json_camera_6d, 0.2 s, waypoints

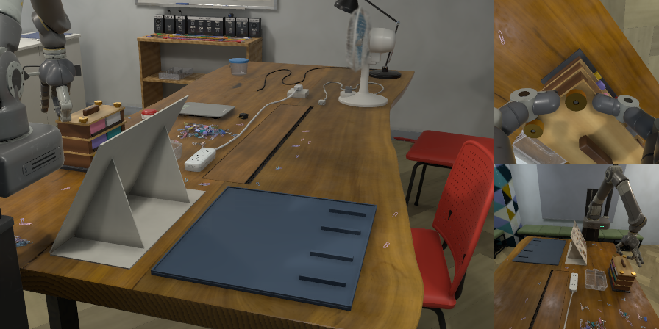R -536 -134 1646, 0 94 35, -48 -31 82, 35, tips 0 -30 158, 30 116 164, 0 28 160, -30 119 162. Base. Camera 609, 0 -94 -35
{"arm": {"position": [-0.536, -0.134, 1.646], "rotation": [-0.880, 0.163, -0.447, -0.475, -0.310, 0.823], "gripper": 0.035, "thumb": [0.000, -0.030, 0.158], "index": [0.030, 0.116, 0.164], "middle": [0.000, 0.028, 0.160], "ring": [-0.030, 0.119, 0.162]}, "base": [0.000, 0.000, 0.000]}

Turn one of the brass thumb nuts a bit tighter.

{"arm": {"position": [-0.536, -0.135, 1.646], "rotation": [-0.878, 0.165, -0.450, -0.479, -0.309, 0.821], "gripper": 0.033, "thumb": [0.000, -0.030, 0.158], "index": [0.030, 0.121, 0.161], "middle": [0.000, 0.028, 0.160], "ring": [-0.030, 0.124, 0.158]}, "base": [0.000, 0.000, 0.000]}
